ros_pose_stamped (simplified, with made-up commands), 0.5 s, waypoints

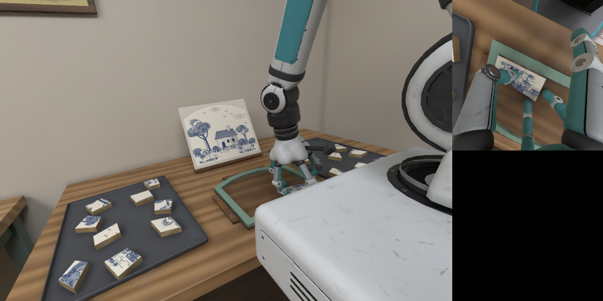R 385 -62 37, -4 -20 -98, 50 85 -19, 57, tips 0 -36 146, 100 -33 139, 22 30 147, -21 29 147, -99 -33 140. Base. Camera -8 317 341, 86 -38 -34, -43 -90 -9
pose: {position: {x: 0.3853, y: -0.0618, z: 0.0372}, orientation: {x: 0.258, y: 0.961, z: -0.099, w: 0.008}}
gripper: {position: 0.0567}
thumb: {thumb_x: 0.0000, thumb_y: -0.0360, thumb_z: 0.1461}
index: {index_x: 0.1003, index_y: -0.0327, index_z: 0.1388}
middle: {middle_x: 0.0217, middle_y: 0.0299, middle_z: 0.1467}
ring: {ring_x: -0.0212, ring_y: 0.0293, ring_z: 0.1467}
little: {little_x: -0.0993, little_y: -0.0325, little_z: 0.1397}
base: {forward: 0.0000, left: 0.0000, turn_left: 0.000}

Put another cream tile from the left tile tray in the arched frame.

pose: {position: {x: 0.3960, y: -0.0339, z: 0.0712}, orientation: {x: 0.174, y: 0.981, z: -0.086, w: -0.001}}
gripper: {position: 0.0611}
thumb: {thumb_x: 0.0000, thumb_y: -0.0382, thumb_z: 0.1471}
index: {index_x: 0.1115, index_y: -0.0366, index_z: 0.1298}
middle: {middle_x: 0.0227, middle_y: 0.0309, middle_z: 0.1467}
ring: {ring_x: -0.0224, ring_y: 0.0314, ring_z: 0.1467}
little: {little_x: -0.1127, little_y: -0.0365, little_z: 0.1291}
base: {forward: -0.0004, left: -0.0007, turn_left: 0.000}
